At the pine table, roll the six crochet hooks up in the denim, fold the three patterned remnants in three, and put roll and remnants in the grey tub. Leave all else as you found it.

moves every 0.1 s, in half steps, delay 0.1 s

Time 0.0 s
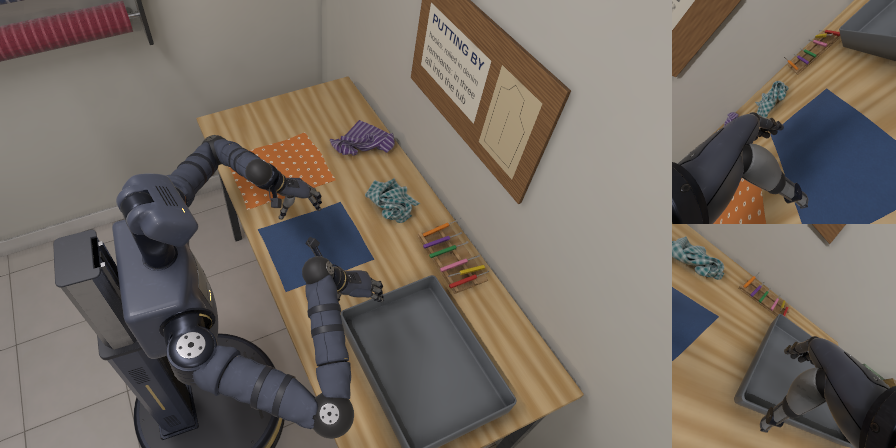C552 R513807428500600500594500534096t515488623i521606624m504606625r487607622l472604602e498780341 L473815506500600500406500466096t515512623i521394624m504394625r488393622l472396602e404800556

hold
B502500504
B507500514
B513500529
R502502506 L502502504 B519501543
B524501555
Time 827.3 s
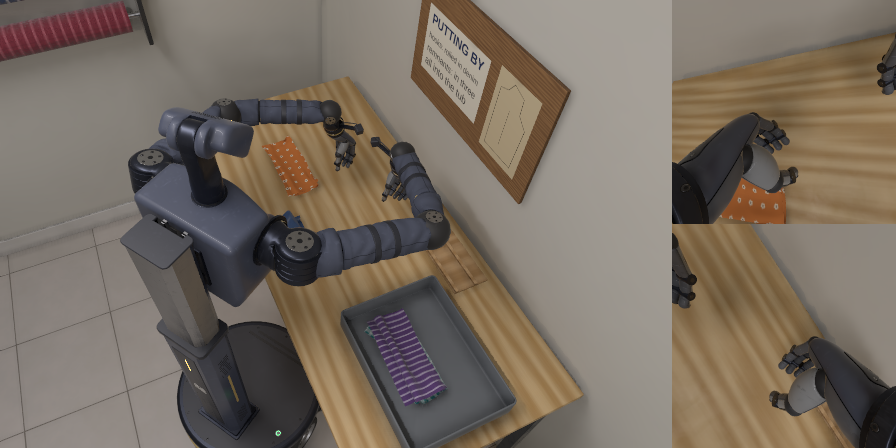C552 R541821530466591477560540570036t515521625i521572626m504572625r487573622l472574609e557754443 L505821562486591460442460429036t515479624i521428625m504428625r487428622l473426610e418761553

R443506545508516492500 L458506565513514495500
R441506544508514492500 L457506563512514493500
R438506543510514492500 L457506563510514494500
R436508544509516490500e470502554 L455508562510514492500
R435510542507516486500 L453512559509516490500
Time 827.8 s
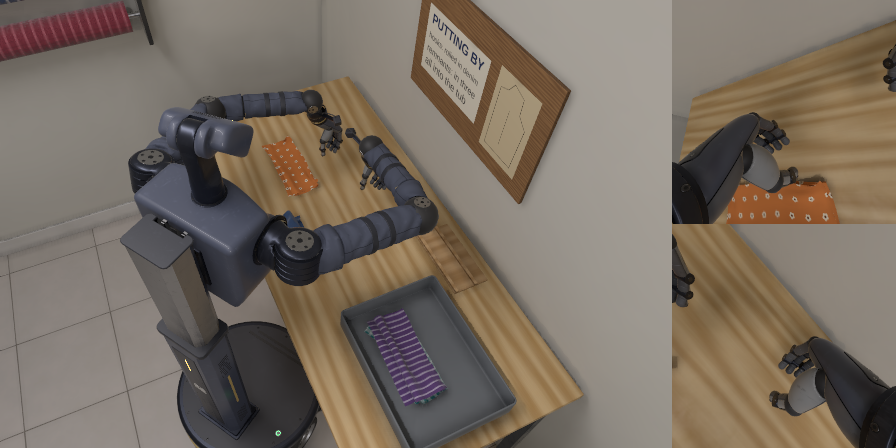C552 R525823543471595489572529563036t515521625i521572626m504572625r487573622l472574609e551756456 L493823581487595472431471434036t515479624i521428625m504428625r487428622l473426610e406762557

R433512543507514486500 L452514557510518487500
R430516540507514486500 L451516555510516487500
R427520539507516486500 L450520551510516487500e448510505
R425524538507516486500e437514563 L449522549509518490500
R424526536507514486500e430516562 L447526548509518490500
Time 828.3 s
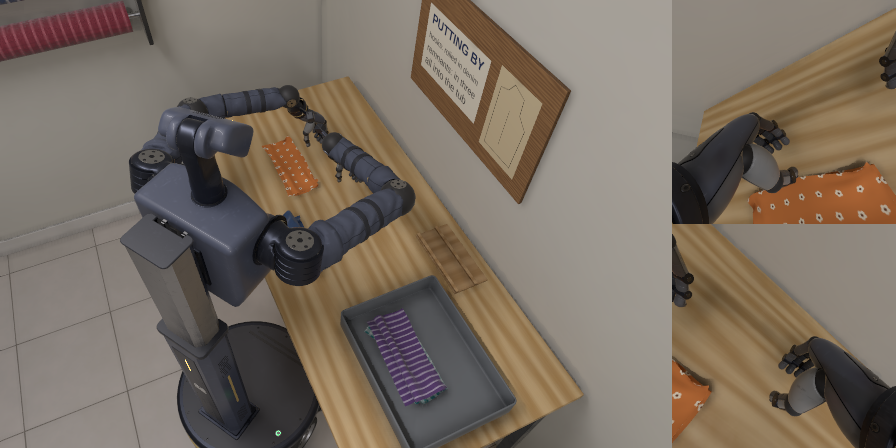C552 R507827554483598498583516553036t515521625i521572626m504572625r487573622l472574609e539759473 L480827596494598482419485444036t515479624i521428625m504428625r487428622l473426610e392765559

R422526537507514486500e423520558 L446526547510516487500
R420528536507516486500e413524556 L445528545510516487500
R421528533508514488500e410532549 L448528541509516490500
R435522527506510489500e422542531 L456524534507514491500
R453518517503508492500e441542514 L468518522506510493500
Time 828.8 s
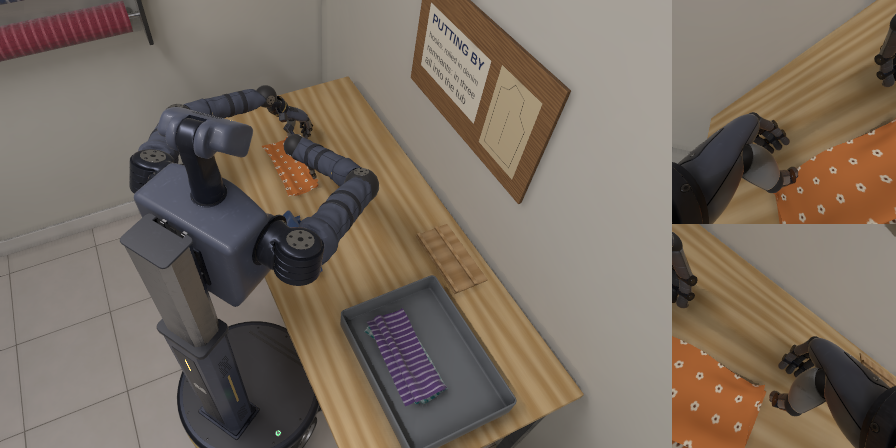C552 R486835564495600506591502542036t515521625i521572626m504572625r487573622l472574609e517765488 L466835609502600491410498457036t515479624i521428625m504428625r487428622l473426610e381770558

R475510508 L484510509
R492502501502502499500 L498502501502502499500
L502498499
hold
R500502500 L500502500
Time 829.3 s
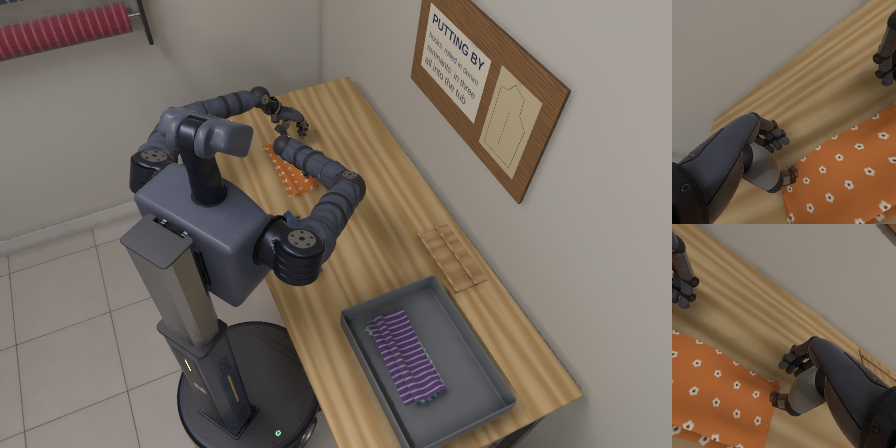C552 R482836566498600508592499539036t515521625i521572626m504572625r487573622l472574609e509771490 L463836611504600493408501460036t515479624i521428625m504428625r487428622l473426610e379773557

R497510503 L494510500
R492520506e484522498 L488518503
R488528507e475534497 L483528507
R488532507e474536494 L483532507
R493530505e480532493 L489530505
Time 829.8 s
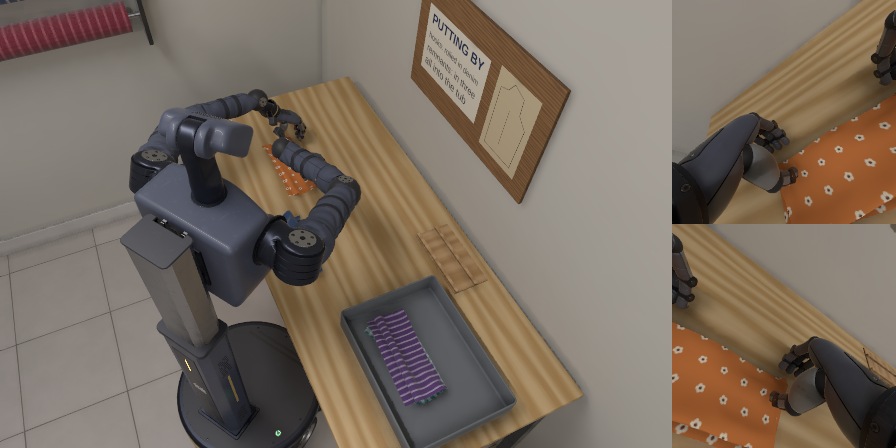C552 R480841567498600508592499539036t515521625i521572626m504572625r487573622l472574609e505775490 L460841612504600493408501460036t515479624i521428625m504428625r487428622l473426610e379774556

R498526501e487524495 L497526499
R502520499e493516494 L501520497
R502516499 L500516500
R500512500 L498512501
R499508498 L500508500
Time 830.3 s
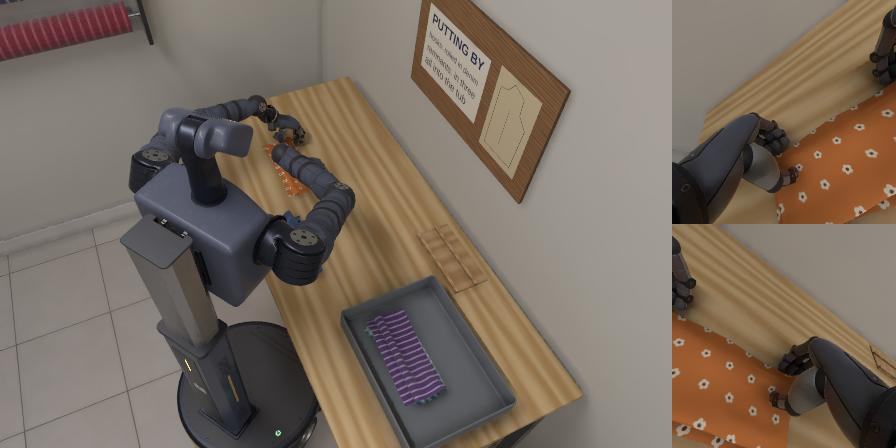C552 R480847568498600508592499539036t515521625i521572626m504572625r487573622l472574609e502781489 L460847612504600493408501460036t515479624i521428625m504428625r487428622l473426610e380777555

R500508500
hold
hold
R500508500t500501500i500498499r500497500l500497500 L497508499i500499500r500502500l500502500
R499508498t500502500i500497499m500497500 Lt500495500i500502500m500501500r500505500l500505500
R497508499t500505499i500496499m500499500r500494500l501494500 L496508500t500497500m500503500r500502500l500502500
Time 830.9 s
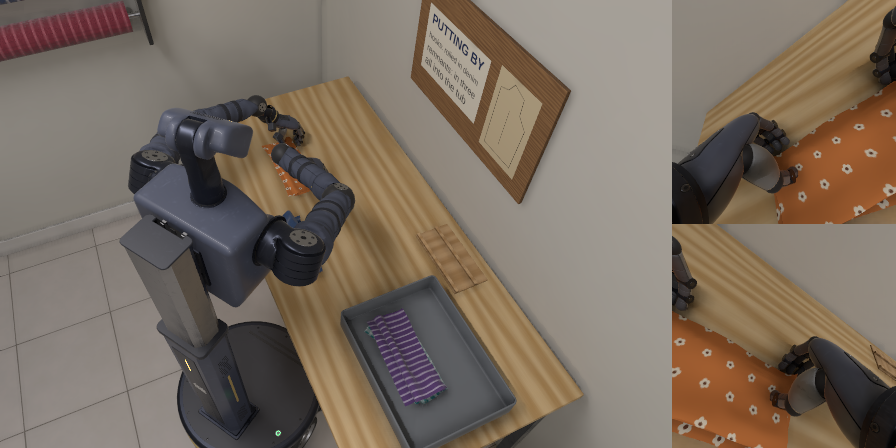C552 R479847568497600508592499539034t515523624i521571625m504572625r487571622l472573609e502781489 L459847612504600493408501460035t515478624i521428625m504428625r487429622l472427610e380778555

R497508499t500502500i500498500m500497500r500498500l501498500 Lt500494500i500503500m500501500r500503500l500503500
Rt500504500m500499500r500497500l500497500 L497508499t501484496i499508498m500504499r500503500l500503500
R499508498t501514497i500494499m500496499r500498500 L497508499t500499500i500502500m500501500
R499508498t503526492i500487497m500493498r500497500l500498500 L497506499t501494499i500504500m500503500r500503500l500503500
R500506500t503530488i500484495m500491497r500497500l500497500 L496504500t501485496i500509498m500505499r500503500
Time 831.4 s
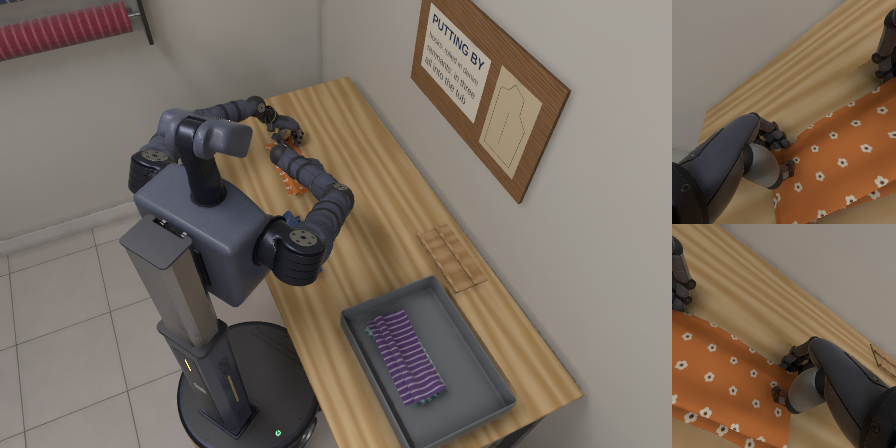C552 R478847567497600508592499539019t516533622i521565624m504568625r487566622l472568609e501781489 L459847612504600493408501460021t515469623i521433625m504432625r487434622l472432610e379778555

R497504499t502520491i500488496m500492498r500496500l500496500 L495506498t503473489i499516495m501509497l500503500
Rt501509497i499490497r500496500l500496500 L495504498t503475489i499515495m501509497r500503500l500503500
R495502498t500506498i499491497m500497500r500496500l500496500 L495502498t501486494m500507499r500504500l500504500
Rt500504500i499491498m500498501r500496500l500497500 Lt501491497i500509498m500504500
Rt500499501i500493499m500499501r500497500l500497500 L497502499t500493498i500508498r500503500l500503500
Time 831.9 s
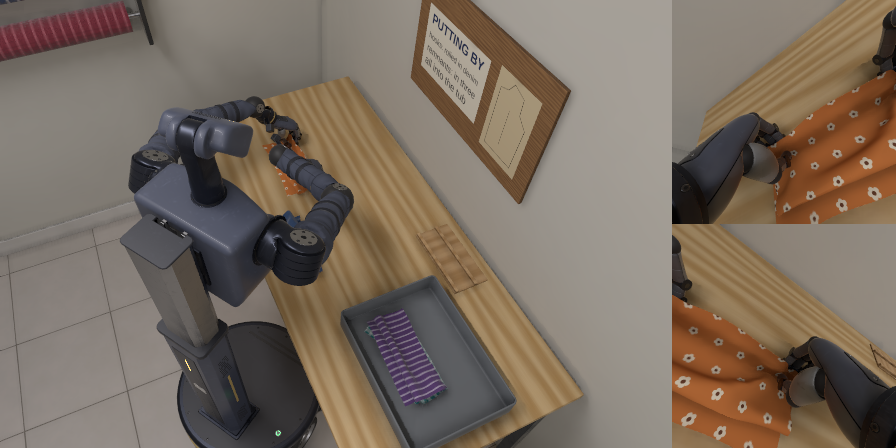C552 R478848567498600508592499539000t517548618i521561624m504559623r487561622l472562609e501781489 L458847612504600493408501460000t517454619i520440623m504439623r487439622l472437610e378778555

R499502498t499496503i500495500m500500501r500497500 Lt500498500i500507499m500503500r500503500l500503500
Rt499494503r500497500l500497500 Lt499501501i500505499r500503500l500503500
Rt499494503i500497500 Lt499504502i500503500m500502501
Rt499494503i500499500m500500501r500498500l500498500 Lt499505502i500502500r500502500l500502500
Rt499494503 Lt499505502i500501500
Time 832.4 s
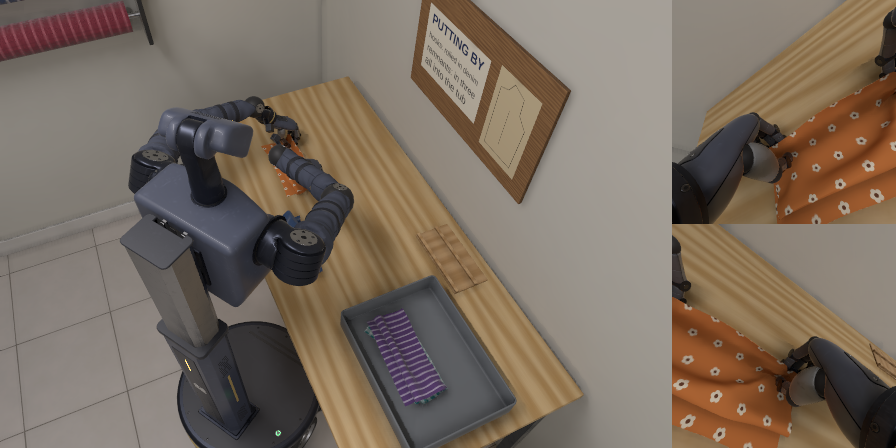C552 R477847567498600508592499539001t516543621i521559625m504559624r487556622l472558609e501781489 L458847611504600493408501460002t517457621i521441625m504440625r487443622l472441610e378778555

Rt499494502r500499500l500499500 Lt499505502r500502500l500502500
Rr500498500l500498500
Lt499504501
Rt499495502 Lt499504501
Li500499500
hold
Lm500499500
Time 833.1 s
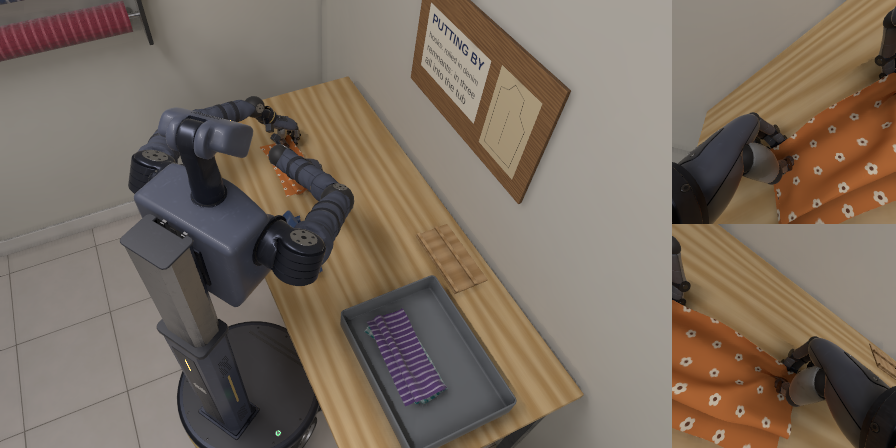C552 R477847567498600508592499539003t516541623i521559625m504559625r487554622l472556609e501781489 L458847611504600493408501460005t516462623i521441625m504441625r487445622l472443610e378778555

Lt499504501
hold
Rt499495501
Rt500503499i500495499m500497500 Lt500495499i500504499m500502500
Rt501514494i499489496m500494498 Lt502484494i500510497m500505498
Rt503525487i499483493m501492496 Lt503474487i499516494m500508496
Rt503526486i499483492m501492496l501499500 Lt503474487i499515494m500508497
hold
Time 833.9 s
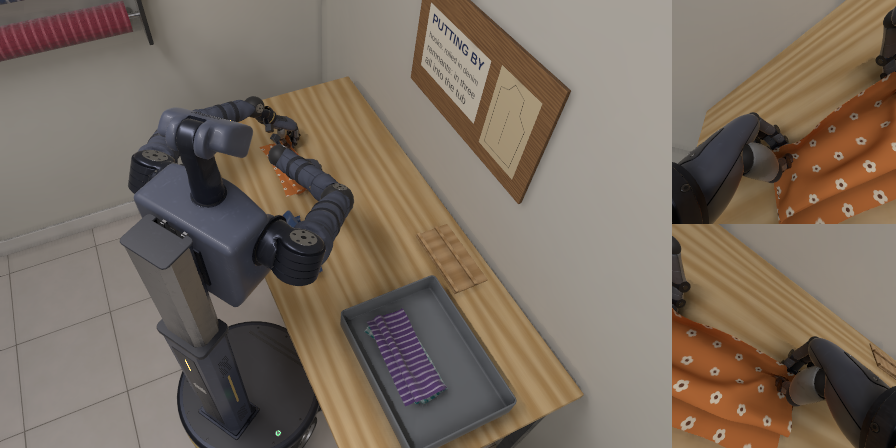C552 R477847567498600508592499539000t516543622i521557625m504556624r487553622l472556609e501781489 L457847611504600493408501460000t516457622i521442624m504443624r487445622l472443610e378778555

Rm500493497 Li499517493r500501500l500501500
Ri499482493r500499500 Lt503475487i499518493m501508497r500502500l500502500
hold
Rm500492497 Lr500502500l501502500
Rt504525487i500481492r500499500l500499500 Lt503474486i499519492
Lm500508496
R502502499 L500502500
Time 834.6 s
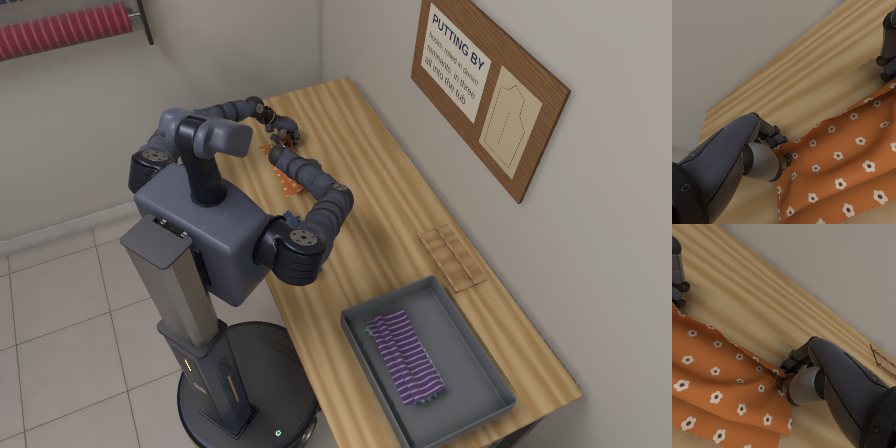C552 R477847567498600508592499539000t515544621i519558625m504555624r487552622l473554609e501781489 L457847611504600493408501460000t516456622i520442625m505444624r487448622l473446610e378778555

R502498499498500501500 L500500500
R500494500 L498494501499500503500
R500488500499500503500 L498486501
R499482498500500504500 L498482501499500503500
R499480498 L497482499497500503500
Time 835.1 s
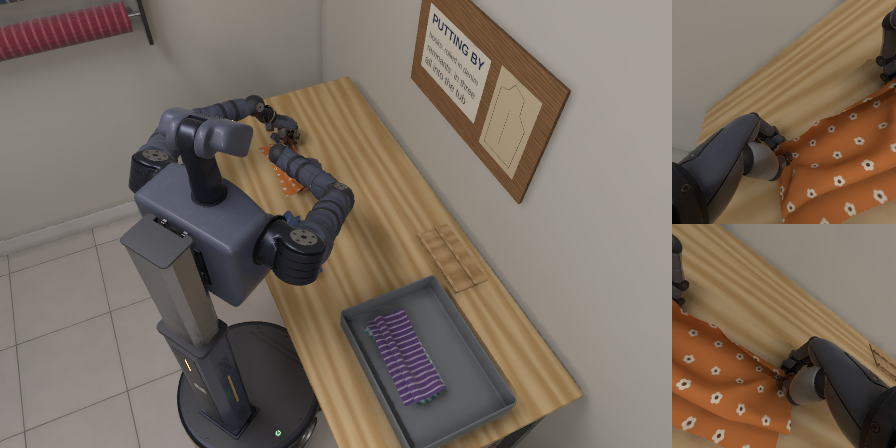C552 R477846567497600507592500539000t515545621i519558625m504555624r487552622l473554609e501781489 L457846611503600493408500460000t516455621i519441625m504446624r487448622l473446610e377777555

R500482500499500503500 L499482498497500503500
R500482500499500503500 L500482500
R500482500499500503500 L500482500499500503500
R498482501500500504500 L499482498
R497484499 L499484498499500503500
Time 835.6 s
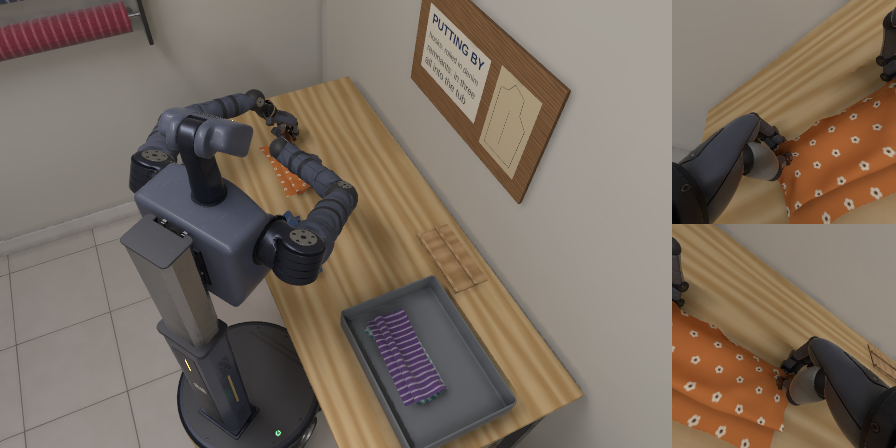C552 R477841567494600507592503539000t515545621i519558625m504555624r487552622l473554609e504779489 L457841611501600491408497460000t516455621i519441625m504446624r487448622l473446610e377774556

R499488498499500503500 L500488500
R500494500 L500492500498500501500
hold
hold
hold
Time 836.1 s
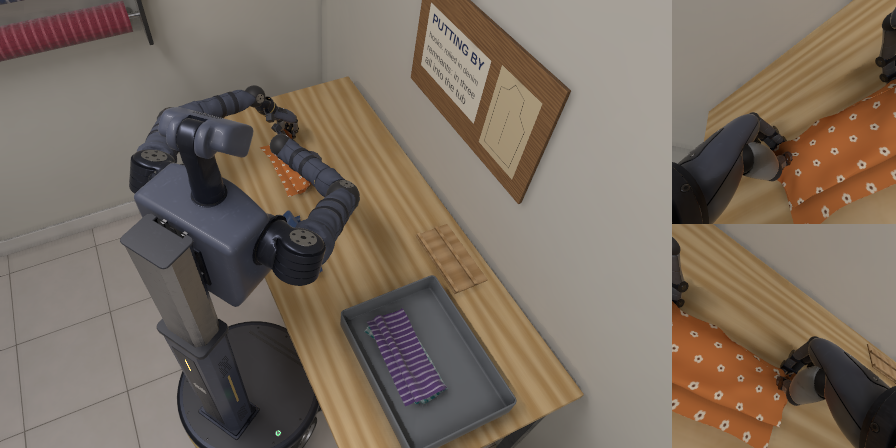C552 R476838567492599506592505539000t515545621i519558625m504555624r487552622l473554609e505778489 L457838611499599490409495460000t516455621i519441625m504446624r487448622l473446610e376773557

hold
hold
L501500497
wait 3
R500498500
R497494499 L497496499
R497488497501500502500 L497490499499500503500
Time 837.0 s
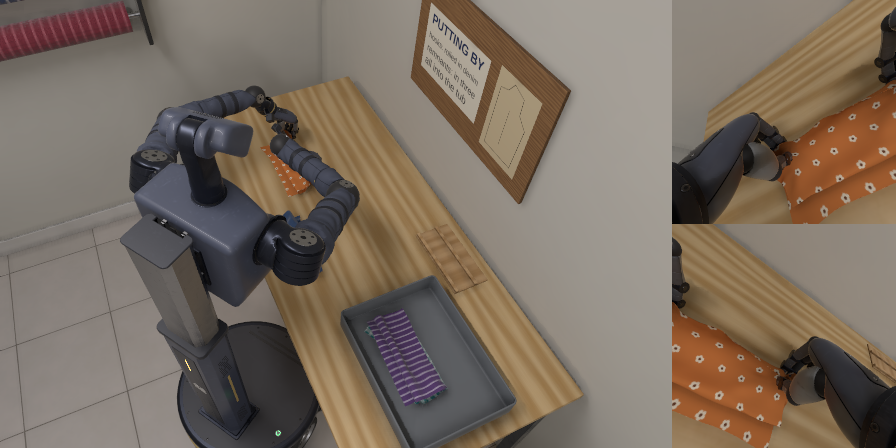C552 R476838567492599506592505539000t515545621i519558625m504555624r487552622l473554609e505778489 L457838611499599490408495460000t516455621i519441625m504446624r487448622l473446610e376773557

R495482498 L495482498
R495478498499500503500 L495476498496498502500
R494476496500498504500e510488502 L493474499496498502500
R494474496e513484501 L495472498496500502500
R495472498502500504500 L495472498497500503500
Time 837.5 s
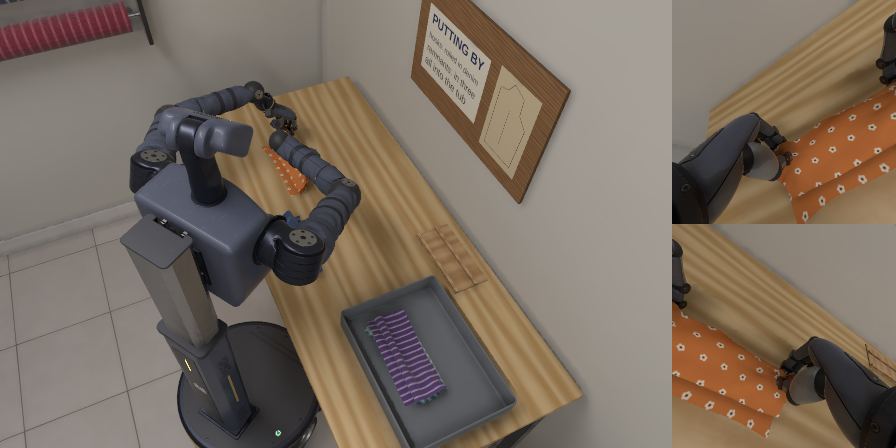C552 R475833566489599506591507540000t515545621i519558625m504555624r487552622l473554609e506776489 L455834610498599488409493459000t516455621i519441625m504446624r487448622l473446610e375770557

R495472498500500504500 L495472498497500503500
R497472497500498504500 L495472498
R497470499 L497470499498500501500
R497470499499500503500e509474505 L497470499497500503500
R497468499e511464506 L499468498
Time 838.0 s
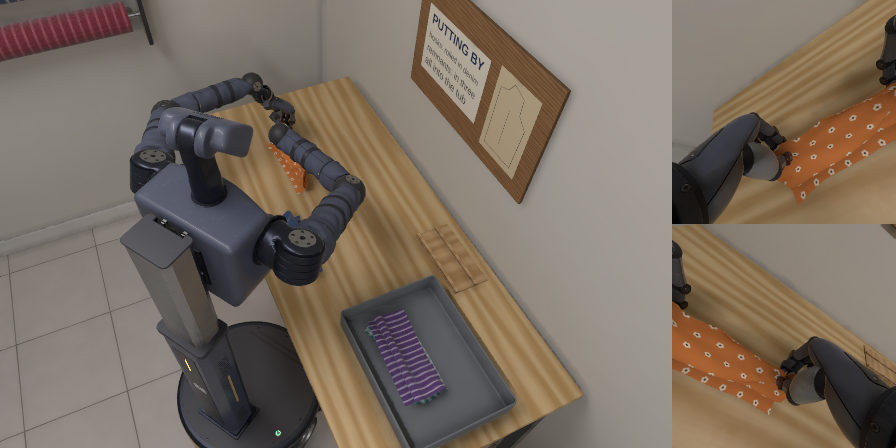C552 R474826566486599507591510541000t515545621i519558625m504555624r487552622l473554609e509773490 L454826610496599485409490460000t516455621i519441625m504446624r487448622l473446610e373767558

R500466500499500503500i501480492e508470508 L499466498499500503500
R499466498e506476504 L497466499499500503500e496478506
R499464498499498503500t504525487m501492497r500499500e509470505 L498464501499498503500
R499464498499498503500l500499500e510462504 L499464498499496503500
R506464498499494503500t502524487r500499500e517468499 L500464494498494501500
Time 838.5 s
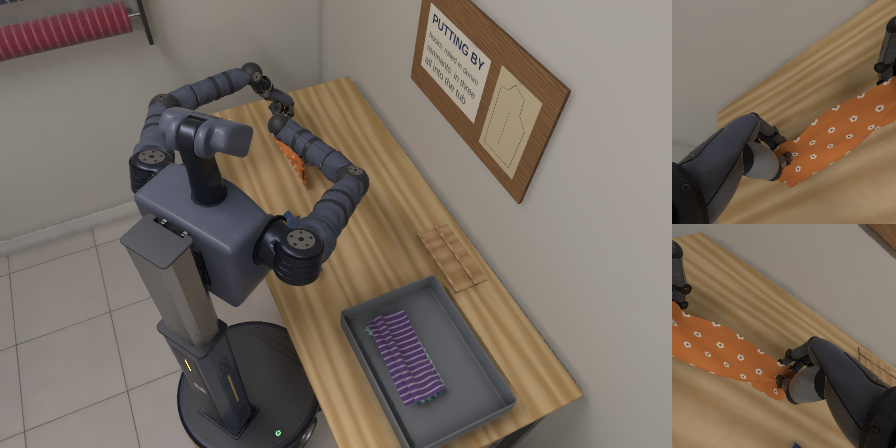C552 R473816566484599506590512541000t518547621i526557625m504553624r487551622l473554609e512763491 L453816610493598484410487459000t516455621i519441625m504446624r487448622l473446610e373761559

R508462494499490503500m500493496r500499500l500498500e522476495 L502462488498492501500
R515462489499490503500t502525486 L502460484499490503500
R521460487498490501500 L504460479499488503500
R524460486498488501500m501493497 L506460474500488500500
R526460485499488503500 L506462474500490500500
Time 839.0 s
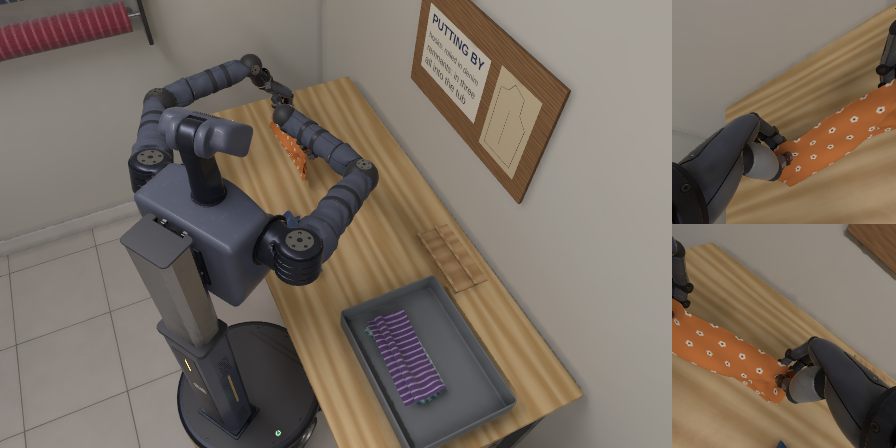C552 R476806564482598503587514548000t518547621i526557625m504553624r487550622l473552609e517758490 L454806606493598482413486452000t516455621i519441625m504446624r487448622l473446610e370757560

R524468486500492500500 L505468476498492501500
R517476489500494500500i493481492 L505476481498494501500
R508488494 L502488490
hold
Ri501477491
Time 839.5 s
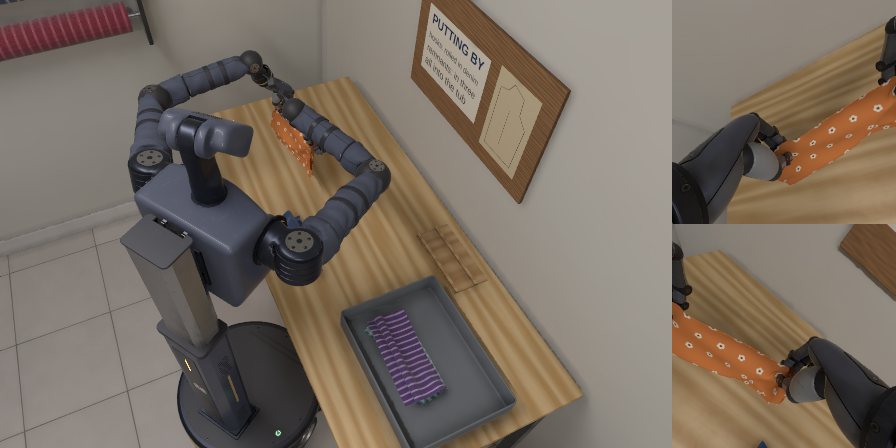C552 R481799560481598502583515554000t517548621i519559626m504553624r487550622l473552609e524755486 L455799601494598482417485446000t516455621i519441625m504446624r487448622l473446610e367754559

hold
Rr500499500
hold
Ri500477490
hold
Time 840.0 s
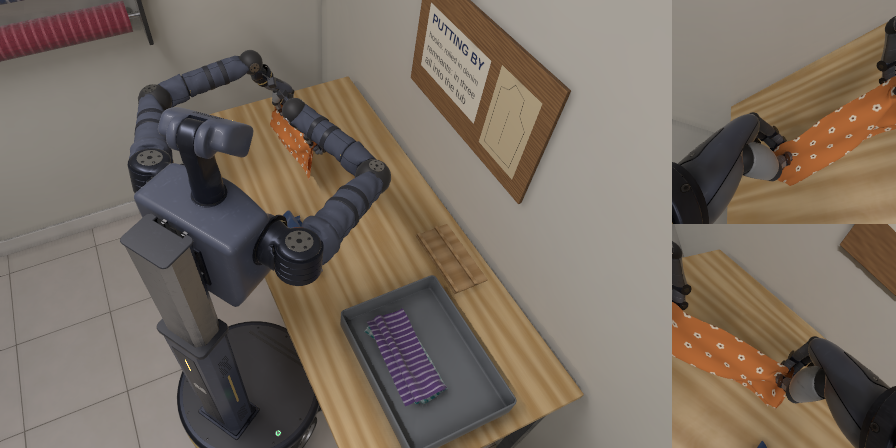C552 R481799561481598502583515554000t517547621i519559626m504552624r487550622l473552609e524755486 L455799601494598482417485446000t516455621i519441625m504446624r487448622l473446610e367754559

Rm500493497
Rl500499500
Ri493478491
Rr500499500
Rt500525486
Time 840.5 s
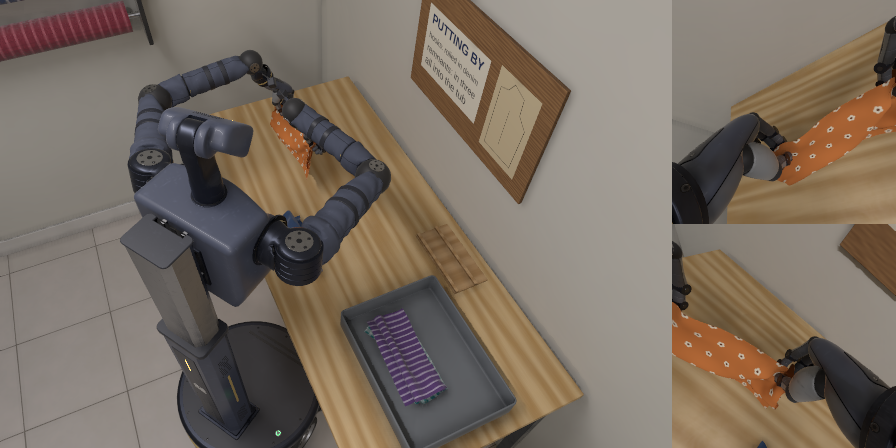C552 R481799561481598502583515554000t519548621i525558627m504549623r487549622l473551609e524755486 L455799601494598482417485446000t516455621i519441625m504446624r487448622l473446610e367754559

Ri495477490
Rm501496498
hold
hold
hold
L500498500
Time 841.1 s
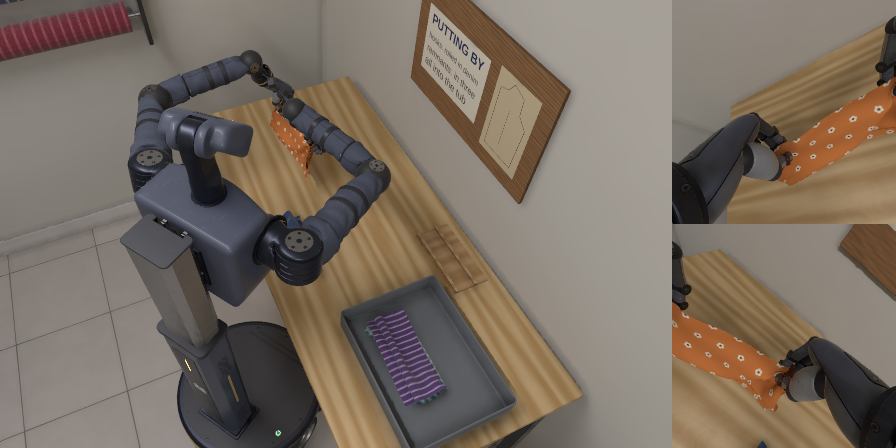C552 R481799561481598502583515554000t518548621i523559627m504549623r487548622l473551609e524755486 L455799601494598481417485446000t516455621i519441625m504446624r487448622l473446610e367754559

hold
B500500498
B500500490
B500500477
R504500498 L504500498 B500500465
L507500497501500502500 B500500454
B500500445
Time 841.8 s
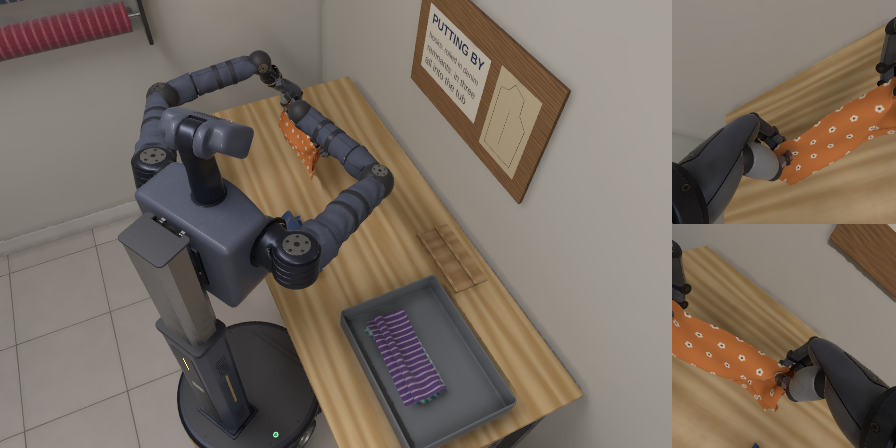C552 R488799557482598503586515549000t518548621i523559627m504549623r487548622l473551609e527755480 L465799599494598482414485452000t516455621i519441625m504446624r487448622l473446610e375754563

R503498497 B500500437
B500500431
L501498497 B500500426
B500500423
B500500422
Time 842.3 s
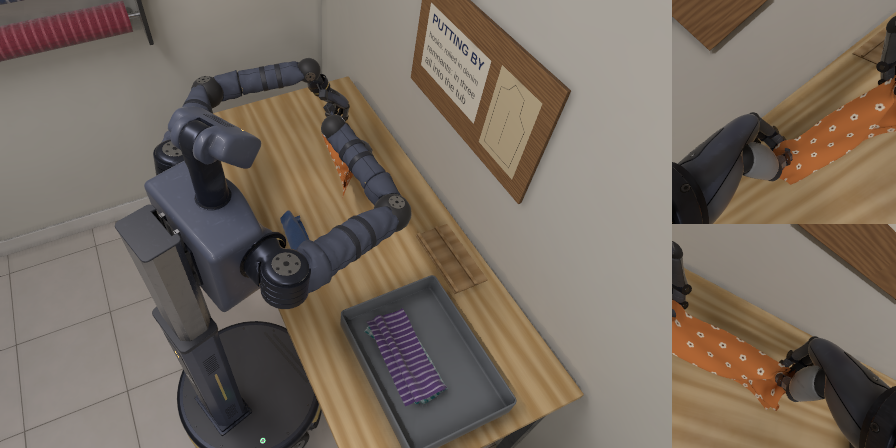C552 R517799537483598507595515527000t518548621i523559627m504549623r487548622l473551609e535755453 L504799583489598484405485474000t516455621i519441625m504446623r487448622l473446610e408754570

B500500423
B500500426
B500500431
B500500438
L498500501 B500500446
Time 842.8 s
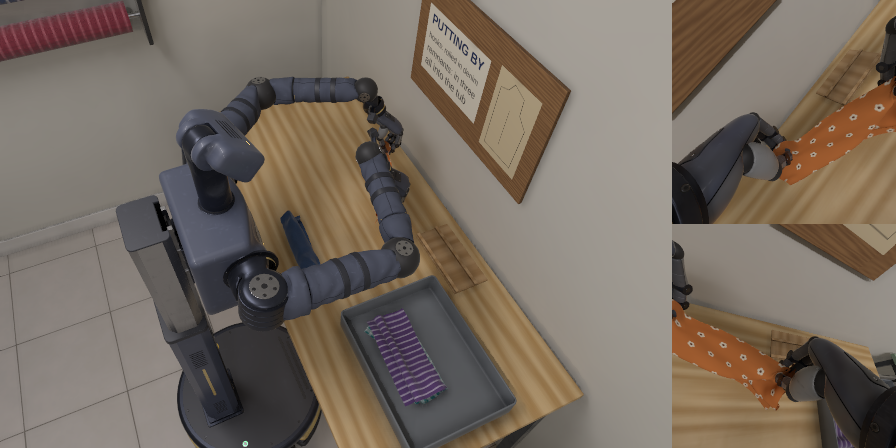C552 R544799503485598512599515497000t518548621i523559627m504549623r487548622l473551609e535755415 L546799551484598489401485504000t516455621i519441625m504447623r487448622l473446610e453754567

B500500455
R499500503 L497500503 B500500466
B500500477
R497500503 B500500489
L497500503
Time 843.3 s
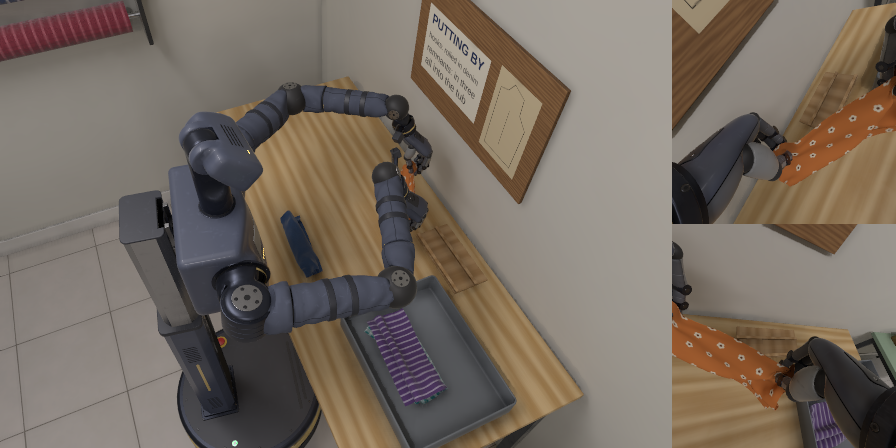C552 R552799487487598514597515484000t518548621i523559627m504549623r487548622l473551609e533755403 L560799534483598491403485517000t516455621i519441625m504447623r487448622l473446610e467754563

hold
hold
hold
hold
hold
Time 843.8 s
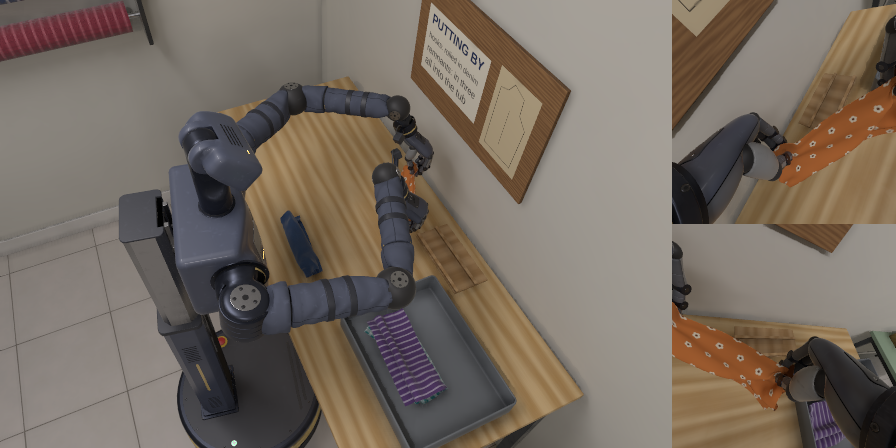C552 R552799487487598514597515483000t518548621i523559627m504549623r487548622l473551609e532755403 L560799534483598491403485517000t517455621i519441625m504447623r487448622l473446610e468754563

hold
hold
hold
hold
hold
